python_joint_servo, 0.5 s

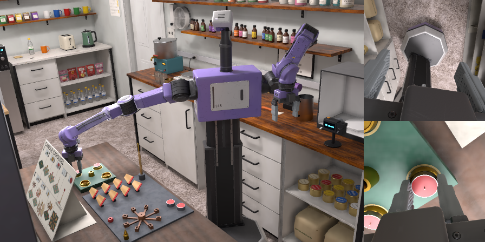R joints 134 109 41 41 -67 -91 -35, 161 -824 48, -1 1 -100, 2 -100 -1, 36. L joints 166 28 29 113 -9 -84 77, 424 184 357, 0 0 -100, 25 -97 0, 94. Torso joints 830. Base. Camera 1908 -370 987, -92 6 -38, 9 99 -7
right.servo_j([2.334, 1.895, 0.719, 0.722, -1.165, -1.596, -0.611])
right.gripper.move(0.036)
left.servo_j([2.892, 0.495, 0.512, 1.978, -0.159, -1.469, 1.342])
left.gripper.move(0.094)
torso.move(0.830)
base.move(0.000, 0.000, 0.000)

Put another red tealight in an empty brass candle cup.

right.servo_j([2.334, 1.897, 0.718, 0.724, -1.166, -1.594, -0.611])
right.gripper.move(0.051)
